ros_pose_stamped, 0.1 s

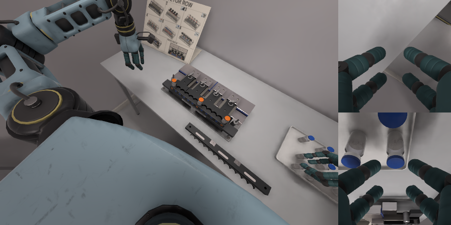R 393 -420 76, 10 46 -88, -98 21 0, 30, tips 18 -23 131, 19 23 131, -19 22 131, -19 -23 131. L 387 368 195, 0 0 -100, -89 -46 0, 20, tips 19 18 131, 19 -18 131, -19 -18 131, -19 18 131. Base. Camera 105 32 550, 38 23 -90, 52 -86 0
right_pose: {position: {x: 0.3929, y: -0.4205, z: 0.0758}, orientation: {x: -0.610, y: 0.755, z: 0.151, w: 0.187}}
right_gripper: {position: 0.0304}
right_thumb: {thumb_x: 0.0181, thumb_y: -0.0233, thumb_z: 0.1313}
right_index: {index_x: 0.0186, index_y: 0.0232, index_z: 0.1311}
right_middle: {middle_x: -0.0186, middle_y: 0.0225, middle_z: 0.1307}
right_ring: {ring_x: -0.0186, ring_y: -0.0229, ring_z: 0.1308}
left_pose: {position: {x: 0.3866, y: 0.3678, z: 0.1950}, orientation: {x: -0.854, y: 0.520, z: -0.001, w: 0.000}}
left_gripper: {position: 0.0198}
left_thumb: {thumb_x: 0.0185, thumb_y: 0.0180, thumb_z: 0.1313}
left_index: {index_x: 0.0186, index_y: -0.0181, index_z: 0.1308}
left_middle: {middle_x: -0.0186, middle_y: -0.0178, middle_z: 0.1310}
left_ring: {ring_x: -0.0186, ring_y: 0.0179, ring_z: 0.1309}
base: {forward: 0.0000, left: 0.0000, turn_left: 0.000}

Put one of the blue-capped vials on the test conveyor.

right_pose: {position: {x: 0.3940, y: -0.4164, z: 0.0653}, orientation: {x: -0.610, y: 0.755, z: 0.151, w: 0.188}}
right_gripper: {position: 0.0305}
right_thumb: {thumb_x: 0.0181, thumb_y: -0.0233, thumb_z: 0.1314}
right_index: {index_x: 0.0186, index_y: 0.0230, index_z: 0.1312}
left_gripper: {position: 0.0197}
left_index: {index_x: 0.0186, index_y: -0.0176, index_z: 0.1316}
left_middle: {middle_x: -0.0186, middle_y: -0.0176, middle_z: 0.1311}
left_ring: {ring_x: -0.0186, ring_y: 0.0176, ring_z: 0.1311}
